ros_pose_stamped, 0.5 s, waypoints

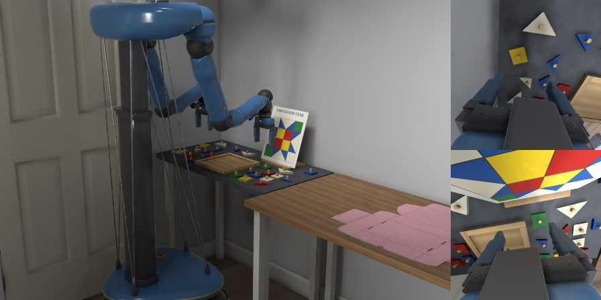R 522 -155 125, 0 0 -100, 0 -100 0, 94. L 500 301 125, 0 0 -100, 0 -100 0, 94. Base. Camera -1365 -2098 810, 62 74 -26, 77 -64 0
right_pose: {position: {x: 0.5220, y: -0.1546, z: 0.1251}, orientation: {x: -1.000, y: 0.000, z: 0.000, w: 0.000}}
right_gripper: {position: 0.0940}
left_pose: {position: {x: 0.5005, y: 0.3007, z: 0.1249}, orientation: {x: -1.000, y: 0.000, z: 0.000, w: 0.000}}
left_gripper: {position: 0.0940}
base: {forward: 0.0000, left: 0.0000, turn_left: 0.000}

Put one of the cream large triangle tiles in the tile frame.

right_pose: {position: {x: 0.5213, y: -0.1547, z: 0.1242}, orientation: {x: -1.000, y: 0.000, z: 0.000, w: 0.000}}
left_pose: {position: {x: 0.5609, y: 0.2909, z: 0.0821}, orientation: {x: -1.000, y: 0.000, z: 0.002, w: 0.000}}
left_gripper: {position: 0.0540}
base: {forward: 0.0000, left: 0.0001, turn_left: 0.000}
